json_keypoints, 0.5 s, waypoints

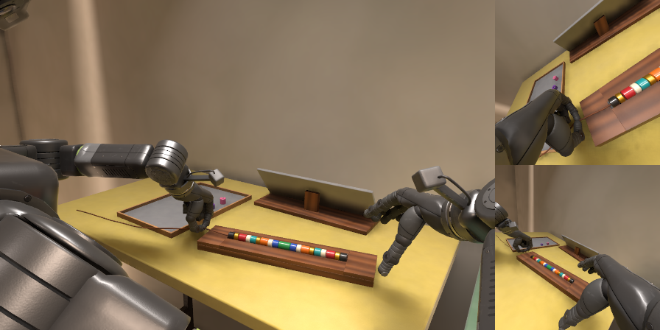R 546 -292 134, 1 58 -81, 81 47 35, 96, tips 15 -12 123, 21 106 124, 4 106 125, -13 107 122, -28 104 102. L 557 123 21, 0 0 -100, -96 -28 0, 0, tips 18 -39 107, 20 -51 108, 6 -43 70, -10 -40 62, -21 -39 56. Base. Camera -7 -450 407, 76 59 -27, 61 -79 0
{"right": {"points": [544.6, -362.0, 231.9, 498.5, -319.8, 114.2, 592.5, -264.8, 154.2], "thumb": [15.0, -12.1, 123.1], "index": [21.1, 105.7, 124.2], "middle": [4.0, 106.3, 125.3], "ring": [-12.5, 106.7, 121.6], "little": [-28.1, 104.4, 102.2]}, "left": {"points": [557.7, 122.5, 140.8, 547.6, 119.8, 20.8, 566.7, 125.5, 20.8], "thumb": [17.5, -38.8, 106.7], "index": [19.5, -51.0, 108.1], "middle": [6.1, -43.5, 70.0], "ring": [-9.7, -39.9, 61.9], "little": [-21.3, -39.2, 55.9]}, "base": [0.0, 0.0, 0.000]}

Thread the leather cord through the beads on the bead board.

{"right": {"points": [544.8, -362.4, 231.7, 498.6, -320.2, 114.0, 592.7, -265.3, 154.0]}, "left": {"points": [571.7, 69.3, 139.3, 561.7, 66.4, 19.3, 581.2, 72.1, 19.3], "thumb": [18.0, -43.0, 104.5], "index": [20.0, -46.5, 105.0], "middle": [6.1, -44.5, 66.1], "ring": [-10.6, -41.7, 59.2], "little": [-21.4, -40.6, 53.3]}, "base": [0.4, 0.3, 0.000]}
